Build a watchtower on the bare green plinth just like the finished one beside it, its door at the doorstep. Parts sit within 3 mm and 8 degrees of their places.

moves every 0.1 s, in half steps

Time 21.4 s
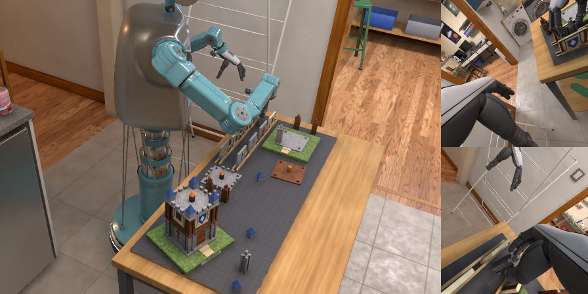C535 R567749670499600500521500598032t515524624i524570625m506570625e530708584 L531742736496600500401496491096t515512623i521394624m504394625e451725763

hold
Rt500506500i500495500m500495500
Rt500505500i500495500m500495500
Rt500504500i500495500m500495500
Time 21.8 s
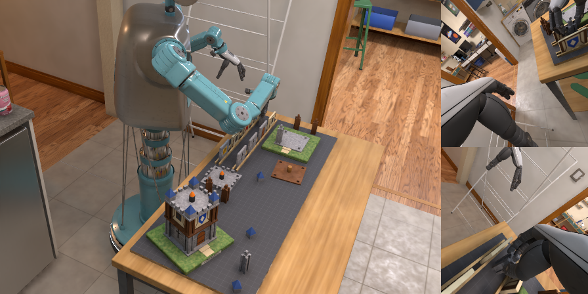C535 R567749670499600500521500598019t515530625i524564625m506564625e530708584 L531742736496600500401496491096t515512623i521394624m504394625e451725763

Rt500502500i500495500m500495500
Rt500504498i499499499m500499499
Rt501510497i499498499m500498498
Rt501515495i499496498m500496497
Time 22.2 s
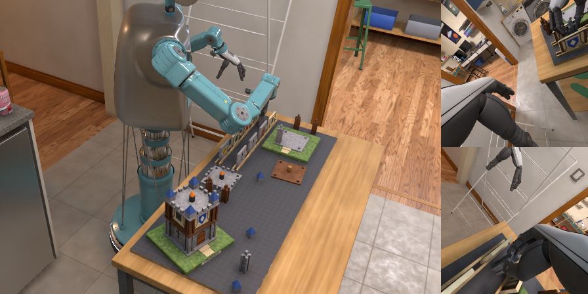C535 R567749670499600500521500598017t515531624i524564625m507563625e530708584 L531742736496600500401496491096t515512623i521394624m504394625e451725763

hold
R500496500t501512497i499494498m499494498
R500488500t501511497
R503462499501502498500
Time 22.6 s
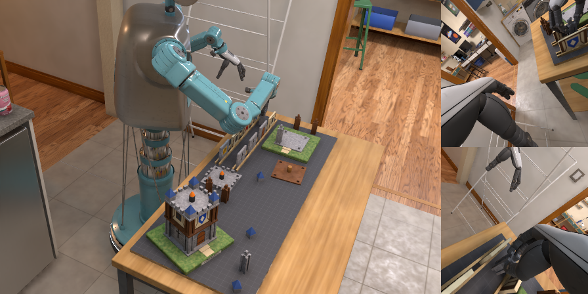C535 R567747670499600500521500598016t515532624i523564625m506563625e530708584 L531742736496600500401496491096t515512623i521394624m504394625e451725763

R507428494
R522412481500506500500
R544418461500514500500
R566448442500520500500
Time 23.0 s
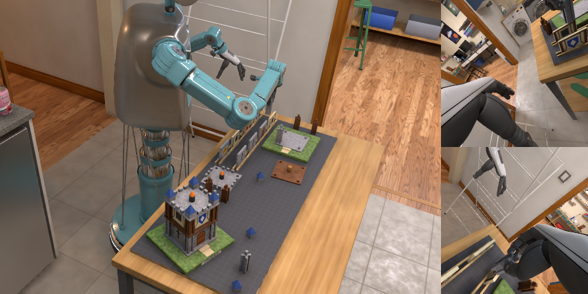C535 R574731664500600500528500596016t515532624i523564625m506563625e534701581 L531742736496600500401496491096t515512623i521394624m504394625e451725763

R582490428500526500500
R581528429499526502500
R571546438500522500500
R551544457500514500500
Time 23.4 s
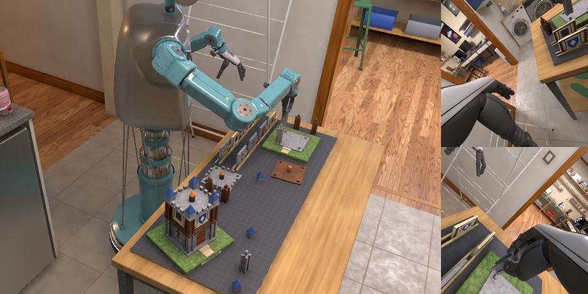C535 R589736650499600500544500590016t515532624i523564625m506563625e533700576 L531742736496600500401496491096t515512623i521394624m504394625e451725763

R526528477498508499500
R510514493
hold
R499502502501500498500
